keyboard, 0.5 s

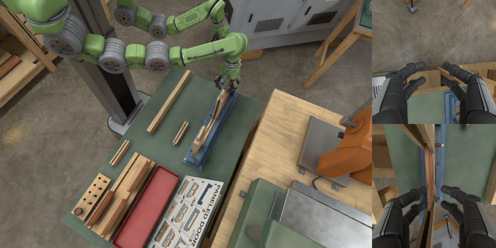R 205 778 572, 5 100 -4, -88 6 46, 28, tips 18 -22 147, 18 22 146, -18 22 147, -18 -22 146. L 225 803 886, 34 94 10, 82 -25 -51, 34, tips 19 25 146, 18 -25 146, -18 -26 147, -18 25 147. Base. Camera 972, 1 91 42, 100 -1 0

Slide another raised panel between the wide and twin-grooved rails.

R> a79 r18 w8 L> x1
